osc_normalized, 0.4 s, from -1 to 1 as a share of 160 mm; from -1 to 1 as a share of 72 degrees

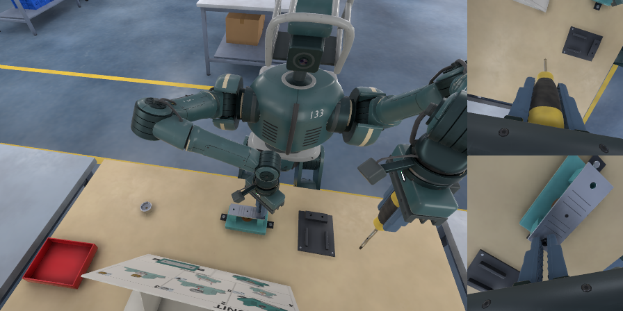R 329 -57 80, 0 0 -100, -62 -78 0, 8. L 480 159 379, -1 0 -100, -100 -5 1, 29. Base. Camera 758 -59 790, -66 -13 -74, -18 98 -1

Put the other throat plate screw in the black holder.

[-0.004, 0.001, 0.002, -0.004, 0.000, 0.669, 0.91, 0.000, 0.000, 0.000, 0.000, 0.000, 0.000, 1.00, 0.000, 0.000, 0.000]
